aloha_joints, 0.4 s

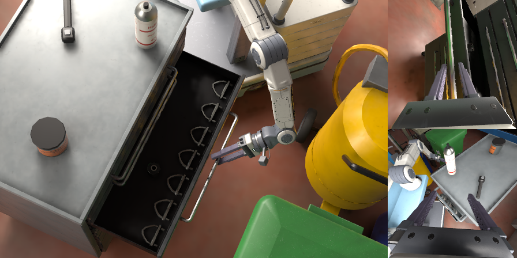R joints 1 7 93 47 91 90, 618 -11 535, -12 73 -67, 99 0 -17, 80. L joints 95 89 57 68 73 105, 451 692 34, 89 -6 -44, 39 -39 84, 29. Torso joints 695. Camera 857 1171 1999, -18 -29 -94, -93 35 7
[1.659, 1.545, 0.998, 1.180, 1.278, 1.824, 0.36, 0.010, 0.115, 1.624, 0.817, 1.581, 1.566, 1.00, 0.695]

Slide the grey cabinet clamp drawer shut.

[1.659, 1.548, 0.994, 1.180, 1.278, 1.826, 0.00, 0.009, 0.116, 1.624, 0.817, 1.580, 1.567, 1.00, 0.695]
